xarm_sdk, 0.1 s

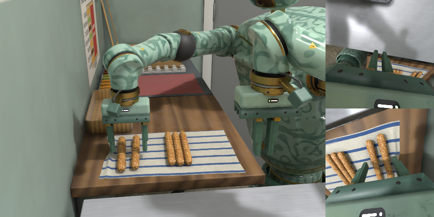R 633 85 35, 0 1 -100, 95 -31 -1, 68. L 434 344 122, 0 1 -100, 95 -30 0, 12. Base. Camera 810 809 448, -32 -86 -39, -93 36 -2
right.set_servo_cartesian([632.6, 84.8, 35.3, -179.7, -0.5, 72.1])
right.set_gripper_position(529)
left.set_servo_cartesian([434.0, 343.9, 122.1, -179.8, -0.3, 72.3])
left.set_gripper_position(96)
base.move(0.0, 0.0, 0.0)

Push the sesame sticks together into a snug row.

right.set_servo_cartesian([634.6, 84.7, 18.8, -180.0, -0.5, 72.1])
left.set_servo_cartesian([433.9, 343.6, 122.2, -179.8, -0.3, 72.4])
base.move(0.2, 0.0, 0.0)
